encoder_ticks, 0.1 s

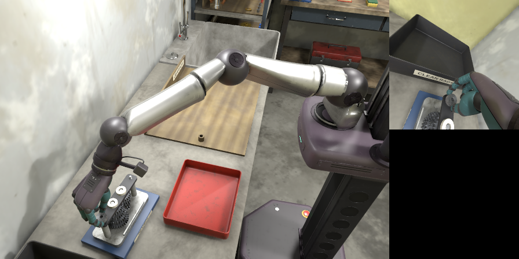R joints -14 78 57 39 -39 45 -28, 669 439 991, 0 0 -100, 42 91 0, 4, tips 2 32 125, 28 59 125, 7 45 69, -10 41 62, -22 41 56. Torso joints 773. Base. Camera 357 810 1697, 13 -72 -68, -98 -20 1
1894,2934,2691,2493,1600,2564,1734,4,2,32,125,28,59,125,7,45,69,-10,41,62,-22,41,56,773,0,0,2048

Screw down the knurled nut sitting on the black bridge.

1894,2934,2690,2494,1600,2563,1735,0,14,40,123,22,51,121,7,45,69,-10,41,62,-21,41,55,773,0,0,2048
